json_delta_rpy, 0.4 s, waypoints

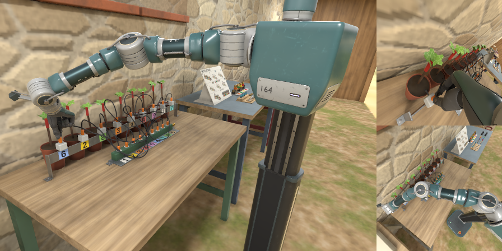R 445 -669 168, 4 -5 -100, -70 -71 0, 0, tips 15 38 125, 16 53 126, 6 44 68, -10 41 60, -21 40 55. Base. Camera 688 250 558, -68 -64 -37, -70 71 6

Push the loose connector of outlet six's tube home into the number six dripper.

{"arm": {"rotation": {"roll": 0.8, "pitch": 0.3, "yaw": -0.1}, "thumb": {"thumb_x": 0.9, "thumb_y": 12.7, "thumb_z": -3.8}, "index": {"index_x": 2.0, "index_y": -8.9, "index_z": -3.8}, "middle": {"middle_x": 0.0, "middle_y": 0.0, "middle_z": -0.1}, "ring": {"ring_x": -0.1, "ring_y": 0.2, "ring_z": -0.2}, "little": {"little_x": 0.3, "little_y": -0.5, "little_z": 0.5}}, "base": {"forward": 0.0, "left": 0.1, "turn_left": 0.0}}
